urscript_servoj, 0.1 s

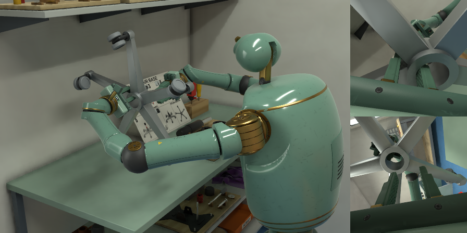R joints 94 47 -68 102 147 -47 56, 561 -45 313, 12 97 -21, -6 -20 -98, 39. L joints 91 37 -62 75 -38 75 -150, 602 79 353, -11 -99 11, -61 -2 -79, 25. Torso joints 200. Base. Camera -261 1361 750, 45 -84 -31, -88 -47 -2
servoj([1.6444, 0.8230, -1.1868, 1.7800, 2.5658, -0.8166, 0.9780]) # right
rq_move(165) # right
servoj([1.5813, 0.6505, -1.0817, 1.3025, -0.6572, 1.3070, -2.6246]) # left
rq_move(196) # left
set_torso([0.200])
set_base([0.000, 0.000, 0.0000])

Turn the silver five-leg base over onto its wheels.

servoj([1.6436, 0.8257, -1.1865, 1.7847, 2.5647, -0.8140, 0.9778]) # right
servoj([1.5321, 0.6444, -1.0485, 1.3133, -0.6108, 1.2894, -2.6367]) # left
rq_move(255) # left
set_base([0.000, 0.000, -0.0002])
